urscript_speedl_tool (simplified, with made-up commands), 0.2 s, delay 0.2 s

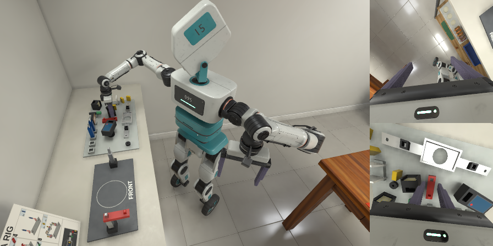R -485 911 1094, 0 100 0, 30 0 -95, 41. L 227 640 415, 0 100 0, -97 0 26, 128. Base. Camera 989, 3 67 74, 100 -4 0

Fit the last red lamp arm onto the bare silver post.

right: speedl(in_tool([0.000, -0.002, 0.086, 0.00, 0.00, 0.00]), a=5)
right: rq_move(173)
left: speedl(in_tool([0.000, 0.000, 0.000, 0.00, 0.00, 0.00]), a=5)
left: rq_move(0)
set_base([0.000, 0.000, 0.00])
